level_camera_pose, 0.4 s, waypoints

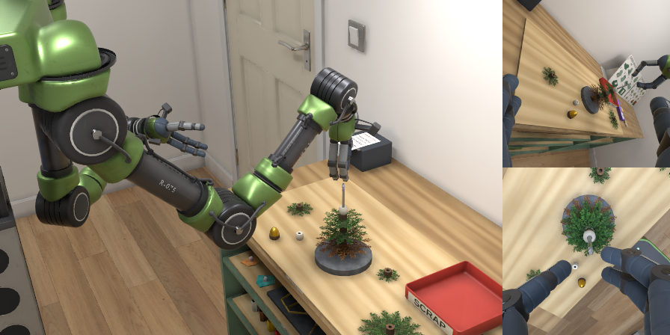R 164 751 1353, 1 100 0, -35 0 -94, 29, tips 0 -24 145, 12 23 146, -12 23 147. L -185 783 1624, 96 22 -15, 8 -77 -63, 126, tips 0 75 145, 12 -74 147, -12 -74 147. Base. Camera 1005, -3 48 88, 100 6 0
R541688588501600500465500406029t500500500i500500500m500500500 L454696656596522485508423437126t500500500i500500500m500500500 B500500500

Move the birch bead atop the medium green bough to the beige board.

R542704587500600499465499406029
